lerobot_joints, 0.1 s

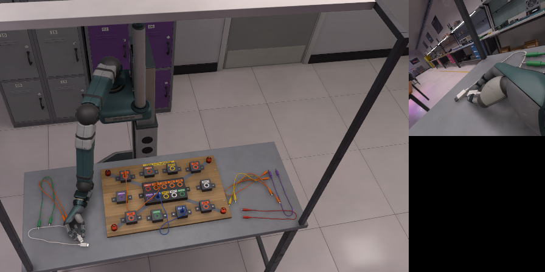R joints -69 78 82 -52 76, 288 681 9, -28 88 -39, 95 31 0, 4, tips 17 33 125, 16 61 125, 6 44 68. Torso joints 744. Base. Camera 133 1637 1846, -22 -60 -77, -97 23 10
{"j1.pos": -68.6, "j2.pos": 78.4, "j3.pos": 82.1, "j4.pos": -52.3, "j5.pos": 76.1, "grip.pos": 4, "thumb_x.pos": 16.6, "thumb_y.pos": 33.3, "thumb_z.pos": 124.5, "index_x.pos": 16.2, "index_y.pos": 60.6, "index_z.pos": 125.2, "middle_x.pos": 6.1, "middle_y.pos": 43.5, "middle_z.pos": 68.3, "t1.pos": 743.7, "forward.pos": 0.0, "left.pos": 0.0, "turn_left.pos": 0.0}

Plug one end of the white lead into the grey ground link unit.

{"j1.pos": -68.5, "j2.pos": 75.6, "j3.pos": 85.2, "j4.pos": -54.8, "j5.pos": 77.3, "grip.pos": 0, "thumb_x.pos": 16.7, "thumb_y.pos": 47.2, "thumb_z.pos": 120.5, "index_x.pos": 17.6, "index_y.pos": 49.2, "index_z.pos": 121.6, "middle_x.pos": 6.1, "middle_y.pos": 43.5, "middle_z.pos": 65.8, "t1.pos": 743.6, "forward.pos": 0.0, "left.pos": 0.0, "turn_left.pos": 0.0}
